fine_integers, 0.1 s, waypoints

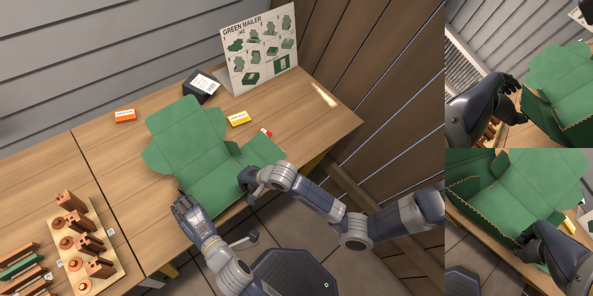R 468 3 44, -20 -1 -98, 98 5 -20, 0, tips 14 39 124, 21 52 126, 4 51 123, -12 49 121, -27 50 110. L 521 217 152, 62 -6 -79, -78 9 -62, 58, tips 14 -10 124, 22 -83 125, 4 -84 125, -13 -84 121, -28 -86 110. Base. Camera 330 335 896, 33 -39 -86, -67 -74 7
46793,297,4408,-20656,-21658,2179,0,1429,3913,12429,2137,5208,12567,405,5128,12314,-1220,4919,12059,-2726,4963,10958,52086,21725,15175,-17431,19449,-6700,5824,1423,-1030,12423,2152,-8342,12497,387,-8366,12502,-1263,-8424,12125,-2763,-8641,10968,0,0,0

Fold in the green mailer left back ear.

46570,330,3544,-20452,-21543,2498,0,1807,6841,11042,1943,3534,11792,428,4789,12156,-1196,4754,11989,-2713,4949,10953,52083,25250,13425,-17621,19277,-6661,5753,1488,-1119,12442,2150,-8356,12498,388,-8375,12503,-1261,-8437,12126,-2752,-8555,10967,0,-11,4
